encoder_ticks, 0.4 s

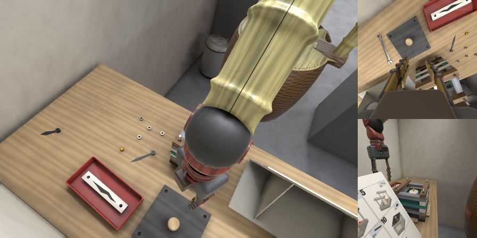R joints -4 26 31 77 -1 46 25, 664 40 188, -2 -1 -100, -35 -94 2, 51. Torso joints 361. Base. Camera 813 66 695, -48 -27 -83, -60 80 8
2005,2349,2398,2927,2040,2576,2331,51,361,0,0,2048

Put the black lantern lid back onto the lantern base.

2000,2506,2375,2795,2046,2562,2046,51,361,0,0,2048
